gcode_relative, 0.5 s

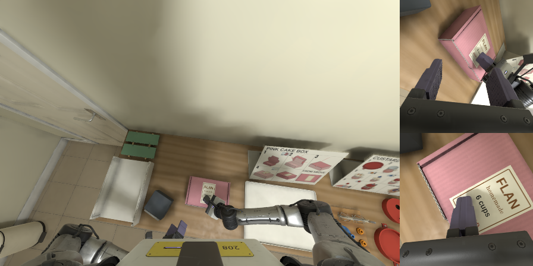R 133 -37 94, 32 56 -77, 87 -49 1, 0. L 30 103 183, 70 -31 -64, 34 -65 68, 70. Base. Head 0 69. Camera 216 0 931, 36 0 -93, 0 -100 0

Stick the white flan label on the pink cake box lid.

T1 G91 G1 X-22.0 Y-83.8 Z55.8 A3.4 B-1.9 C-4.5 S41.3
